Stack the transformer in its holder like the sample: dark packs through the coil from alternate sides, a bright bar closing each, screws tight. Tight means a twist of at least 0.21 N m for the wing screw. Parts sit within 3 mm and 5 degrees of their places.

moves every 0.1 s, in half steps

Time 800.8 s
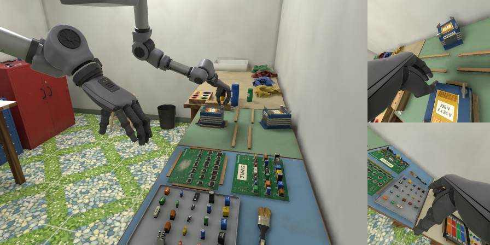C523 R462561379500600500596500473096t515488623i526605624m505606625r484606622l460602603e367478367 L551606560501600500410500456018t515470625i522436625m505437625r489460566l473462559e451533556

L499524498
L500516500
hold
L500500500
hold
Lt500497500i500502500m500501500
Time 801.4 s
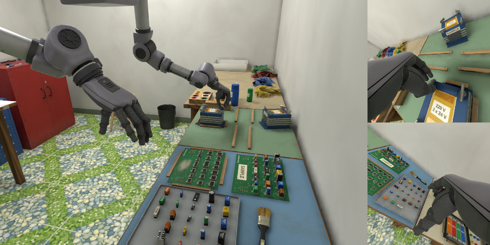C523 R462561380500600500596500473096t515488623i526605624m505606625r484606622l460602603e368478367 L551610560500600500413500451018t515470625i522436625m505437625r489460566l473462559e452534553

Lt500494500i500505500m500504500
Lm500504500
L500500500500502500500t500494500i500505500m500504500
Lt500494500i500505500m500505500
L502500499500502500500t500500499i500505500
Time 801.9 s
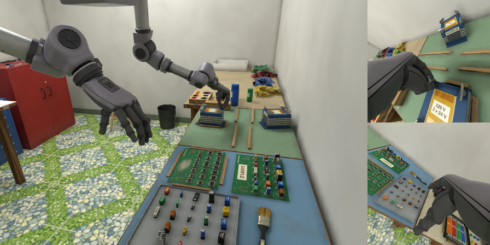C523 R462561380500600500596500473096t515488623i526605624m505606625r484606622l460602603e368478367 L551610560500600500412500452007t514464625i521442625m505442625r489460566l473462559e452534553

Li500505500m500505500
L503500501500504500500i500505500m500505500
L501500502500508500500i500504500m500505500
L498500501500516500500t501492498i500503498m500502498
L497500499500532500500t501490498i500503498r500500499l500500499
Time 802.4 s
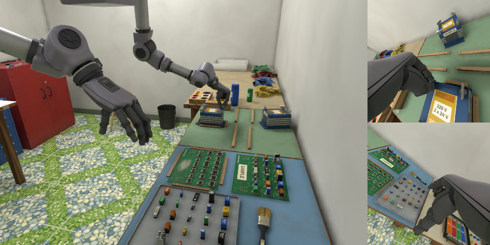C523 R463561380500600500596500473096t515488623i526605624m505606625r484606622l460602603e368478367 L551610560500600500410501456003t514465624i521447626m505448626r489460566l473462559e452534555

L497502499500556500500t501489497i500504498m500502498r500500497l500500498
L500500500500576500500i499507498m500503499
L500500500500582500500t501491497i499510497m500504499r500500497l500500498
L498502501500584500500t500490497i499511496r500499498l500500498
L497502499500586500500t499488496i499512495m500503498
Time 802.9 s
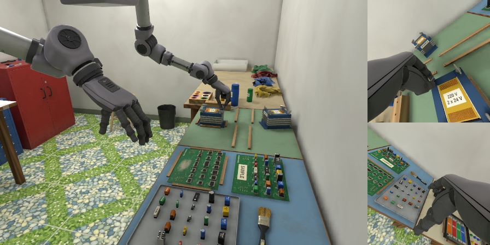C523 R463561380500600500596500473096t515488623i526605624m505606625r484606622l460602603e368478367 L551610560501600501403501523000t517462624i521444626m505450623r489460562l473462556e453528568

L497502499499586503500
L497502499499586503500t498486495i499513495m500502499r500500499l500499499
L496502499499592503500t498485494i499515494m500502499
L496502499499598503500
L496502499498586501500t496484494i499516494m500502499r500499499l500500499
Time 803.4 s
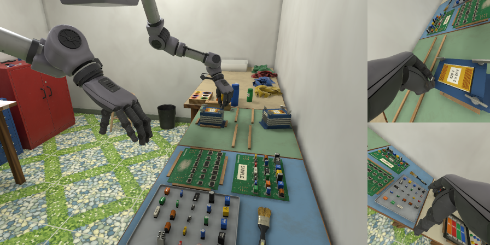C523 R463561380500600500596500473096t515488623i526605624m505606625r484606622l460602603e368478367 L551610560501600501454500589000t518462624i521443627m505453622r489459560l473461555e471523577

L496500499498566501500t496483494i499518493m500502499r500499498
L493500498501538502500t495482493m500502499l500500498
L496502499501514502500t495481492i498519492m500502499
Lt494479492m500502499
Lt494478491m500502499r500500499
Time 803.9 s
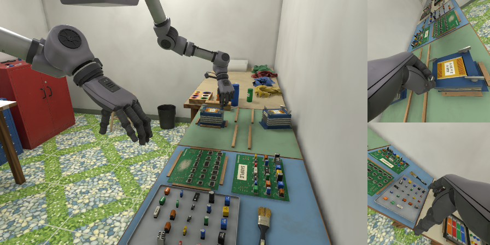C523 R463561380500600500596500473096t515488623i526605624m505606625r484606622l460602603e368478367 L551609560502600500483501598000t519462624i521442627m505455621r488458559l473461553e480523573

L494502500501504502500t494477490m500503498l500499499
L494502500501518502500
L494502500501538502500t494476489i498520492r500499499
L494502500501542502500t494475488i498521491m500503498
L494502500501532502500
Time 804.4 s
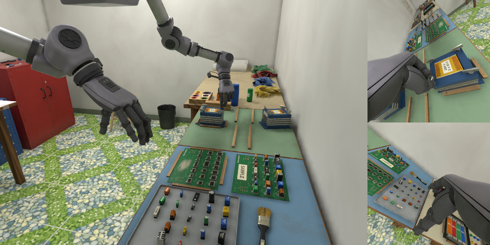C523 R463561379500600500596500473096t515488623i526605624m505606625r484606622l460602603e367478367 L551609560501600499503501600000t519461624i521442627m505455620r488457557l472460552e486522570

L494502500503520501500t494473487i498522491m500504498r500500499l500500499
hold
hold
L496502499501490502500t496483493i499514495m500502498
L496502499501478502500t499497499i500503499m500500499
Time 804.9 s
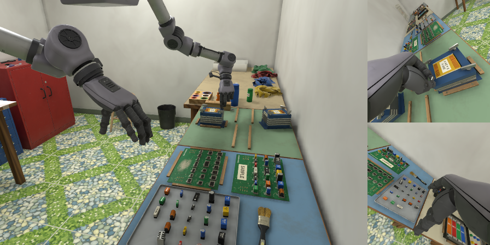C523 R463561380500600500596500473096t515488623i526605624m505606625r484606622l460602603e368478367 L551609560501600500507500600000t519461624i521442627m505456621r488457556l472460551e487523569

L496502499501468502500t500501500i500499500m500499500l500500501
L496500499501462502500i500499500
L496490501501456502500t500501500i500498500m500499500
L496480501500448500500i500498500
L497480499500430500500t500504500i500495500m500498499
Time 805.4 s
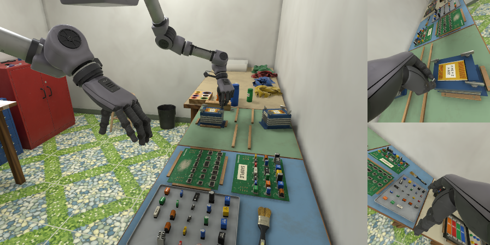C523 R463561379500600500596500473096t515488623i526605624m505606625r484606622l460602603e368478367 L551608560500600500475500597002t519463624i522440627m505452622r488457556l472460552e475522576

L498486494500414500500t498507500i501494499m500489501r500501504l500501503
L498492484499408498500m500486503r500502506l500501504
L497496474499408498500t497504500i500498499m500488503r500502507l500501505
L496496472499410498500i500500499m500494502r500501505l500501504
L498496471501408496500r500500504l500501503
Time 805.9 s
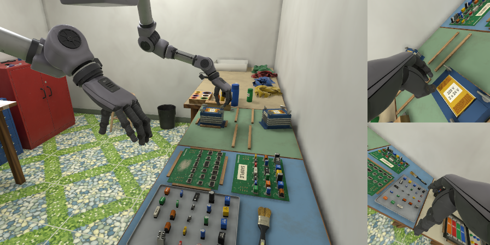C523 R462561380500600500596500473096t515488623i526605624m505606625r484606622l460602603e368478367 L549606556498600500410498543019t516470624i522435625m505438624r489460563l473462557e454526573

L496496472501408496500i500501500m500498501l500501502
L495496470501404497500
L498496471501402497500
L498496471501398497500
L495498470501398497500
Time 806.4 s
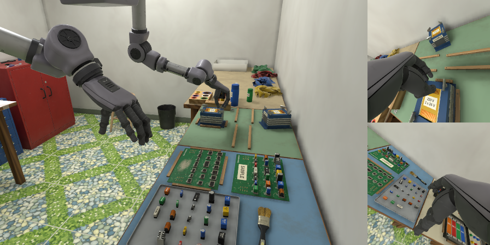C523 R462561379500600500596500473096t515488623i526605624m505606625r484606622l460602603e367478367 L547605549499600499410498456019t515471624i522436625m505436625r489459566l473463559e447535547

L495498470503396497500
L496498472503402497500
L498500477502424499500
L499508485502446499500
L500518494502474499500
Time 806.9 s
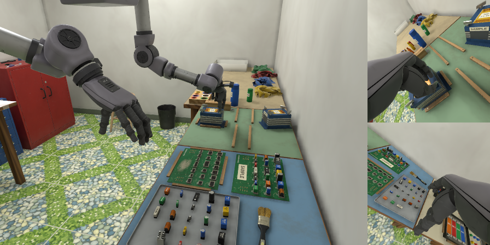C523 R463561379500600500596500473096t515488623i526605624m505606625r484606622l460602603e367478367 L546606542500600500466500406019t515471624i522436625m505436625r489459566l473463559e458538528

L499522498500492500500
L500514500
hold
hold
hold
Lt500497500i500503500m500502500
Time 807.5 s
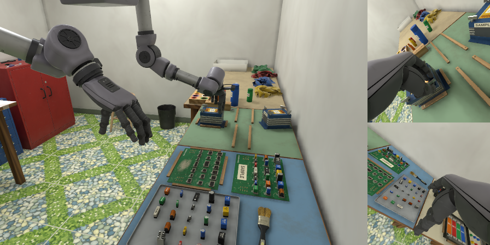C523 R462561380500600500596500473096t515488623i526605624m505606625r484606622l460602603e368478367 L546610542500600500470500405019t515471624i522436625m505436625r489459566l473463559e460538527

L503500501t500495500i499505500m500505500
L503500501500502500500i499505500
Lt500496500i499506500m500505500
Lt499496500i499506500m500505500
L500500500500502500500t499496500i499506500m500505500
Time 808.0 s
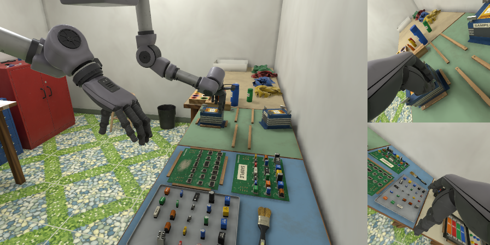C523 R462561379500600500596500473096t515488623i526605624m505606625r484606622l460602603e368478367 L546610542500600500469500405005t515465625i521444626m505444625r489459566l473463559e460538527

L501500502500504500500t500501500i499506500m500505500
L499500503500506500500t500501500m500505500
L498500501500516500500t501492498i500504498m500502499
L499500498500528500500t501489497m500501498r500500499l500500499
L499502498500546500500t501487497i500505498m500502498r500500497l500499498
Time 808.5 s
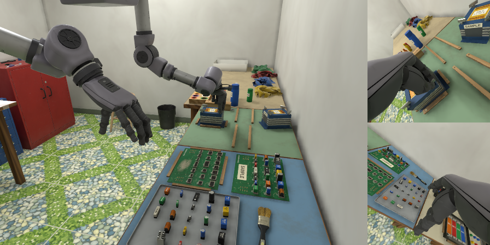C523 R463561380500600500596500473096t515488623i526605624m505606625r484606622l460602603e368478367 L546609542500600500457500410001t515463624i521446626m505448624r489459566l473463559e457538529

L500500500500562500500t500489497i499508498m500503499l500500498
L500500500499568498500t500489497i499510497r500500497l500500498
L500502500499566498500t499488496i499512495m500503499l500500498
L500502500500552500500i499513495m500503499r500500498
L501502497500538500500t497486495i499514495m500502499
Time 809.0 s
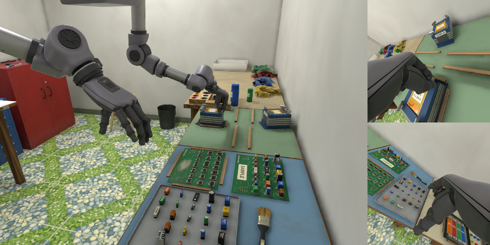C523 R462561380500600500596500473096t515488623i526605624m505606625r484606622l460602603e368478367 L546609543500600501414500449000t519463625i521443627m505452623r489459561l473462556e448537538

L501502497499522498500t495484494i499515494l500499499
Li499516494m500502499r500499499
Lt494482493i499517493l500499499
hold
L501502496498508501500t494481492i499518493m500502499r500500499l500500499
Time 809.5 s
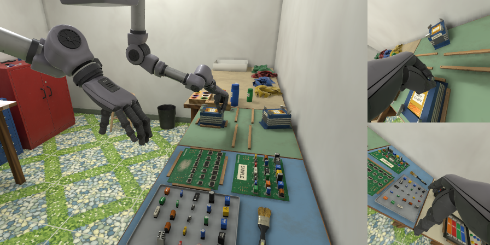C523 R462561380500600500596500473096t515488623i526605624m505606625r484606622l460602603e368478367 L546609543500600501411501455000t520462625i521442627m505454622r488458560l473461554e446536540

L501502496498540501500t493480492i498519493l500500499
L502502495498570501500
L501502496500570500500t493479491m500501499r500500499l500500499
L501502496500554500500t492478490m500502498
L500502494498532501500t491476490i498521492r500499498
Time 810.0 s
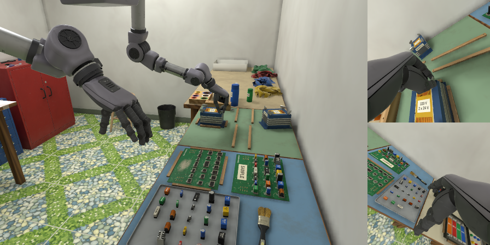C523 R463561380500600500596500473096t515488623i526605624m505606625r484606622l460602603e368478367 L546609543500600501400500502000t521462624i521441628m505457620r488459559l473461553e445534549

hold
Lt491475488i498522491m500501499l500499499
hold
L501502496498500501500t496480492i499518493
L501502496500492500500t497493498i500506498l500501500
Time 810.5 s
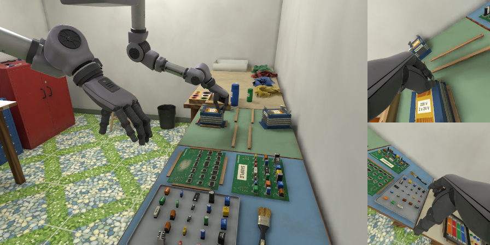C523 R462561380500600500596500473096t515488623i526605624m505606625r484606622l460602603e368478367 L546609543501600500400501502000t521462624i521442627m505458619r488458557l472460552e445534550

L501502496500484500500t500501500i500499500m500499500l500501501
L501502496498474501500m500498501
L501500496498464501500t500501500i500499500
L501494496500460500500t499501500i500498500m500498501
L501488497500454500500t500503500i500496500m500496500
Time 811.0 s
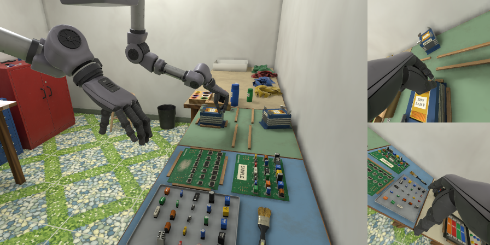C523 R462561380500600500596500473096t515488623i526605624m505606625r484606622l460602603e367478367 L546608542500600500404500473002t521464625i522439627m505454620r488458557l473461553e445535545

L501482497501442502500t498506500i501493499m500489502r500501503l500501502
L500474500501430502500t496508500m500483503r500501505l500501504
L500456500502424499500t495505500i500498499m500485505r500502506l500501505
L496438501502428499500t496502500i500501499r500501505
L479422508502442499500r500501504l500500502
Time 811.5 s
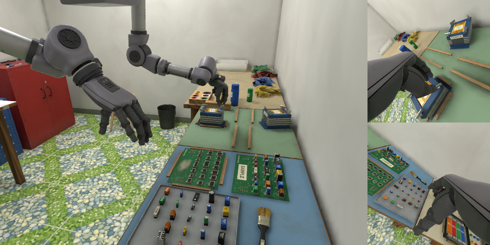C523 R463561379500600500596500473096t515488623i526605624m505606625r484606622l460602603e367478367 L545597542501600500438500422020t516471625i522435626m505437625r489460564l473462558e449537534

L462416512501456502500l500500501
L446416515501466502500i500501500l500500501
L445418514502472499500
L454436513503480501500
L467456510501486502500
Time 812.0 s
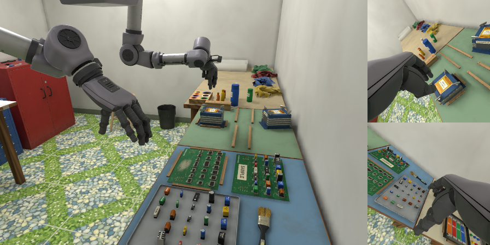C523 R462561380500600500596500473096t515488623i526605624m505606625r484606622l460602603e368478367 L533577546500600500459500409019t516471625i522436626m505436625r489460566l473462559e441536532

L485476505
hold
hold
L500500500500498500500
hold
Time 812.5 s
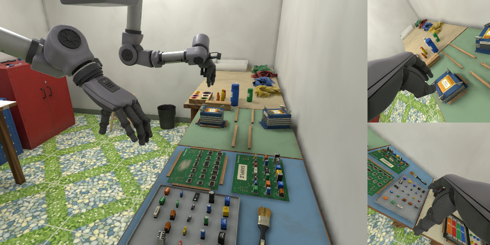C523 R462561380500600500596500473096t515488623i526605624m505606625r484606622l460602603e368478367 L531575546500600500461500408019t516471625i522436626m505436625r489460566l473462559e441536532

hold
hold
hold
hold
hold
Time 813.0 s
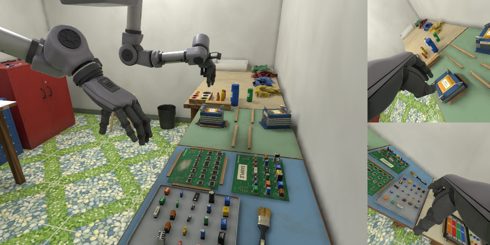C523 R462561380500600500596500473096t515488623i526605624m505606625r484606622l460602603e368478367 L531575546500600500461500408019t516471625i522436626m505436625r489460566l473462559e441536532

hold
hold
hold
hold
hold
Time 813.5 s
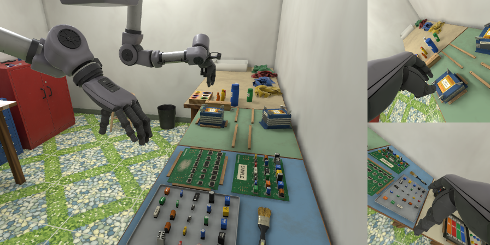C523 R462561380500600500596500473096t515488623i526605624m505606625r484606622l460602603e368478367 L532575546500600500461500408019t516471625i522436626m505436625r489460566l473462559e441536532

done
